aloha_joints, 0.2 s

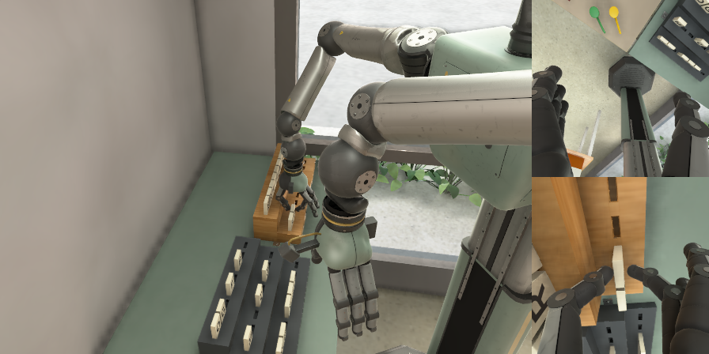R joints 64 81 -114 105 -43 -15 -43, 302 -477 874, -1 0 -100, -87 48 1, 16, tips 0 -18 144, 23 79 145, 0 16 146, -23 78 145. L joints 135 30 -127 116 -64 29 -100, 478 164 1250, 0 0 -100, 0 -100 0, 126, tips 0 76 145, 23 -74 147, 0 -74 147, -23 -74 147. Torso joints 924. Base. Camera 712 567 1796, -24 -78 -58, -95 31 -2
[2.354, 0.529, -2.213, 2.018, -1.108, 0.510, -1.751, 1.00, 0.000, 0.076, 0.145, 0.023, -0.074, 0.147, 0.000, -0.074, 0.147, -0.023, -0.074, 0.147, 1.122, 1.419, -1.989, 1.834, -0.748, -0.265, -0.748, 0.13, 0.000, -0.018, 0.144, 0.023, 0.079, 0.145, 0.000, 0.016, 0.146, -0.023, 0.078, 0.145, 0.924, 0.000, 0.000, 0.000]

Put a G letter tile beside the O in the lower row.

[2.354, 0.530, -2.214, 2.019, -1.108, 0.510, -1.751, 1.00, 0.000, 0.076, 0.145, 0.023, -0.074, 0.147, 0.000, -0.074, 0.147, -0.023, -0.074, 0.147, 1.160, 1.465, -1.954, 1.898, -0.827, -0.272, -0.728, 0.15, 0.000, -0.020, 0.144, 0.023, 0.093, 0.137, 0.000, 0.017, 0.146, -0.023, 0.092, 0.138, 0.924, 0.000, 0.000, 0.000]
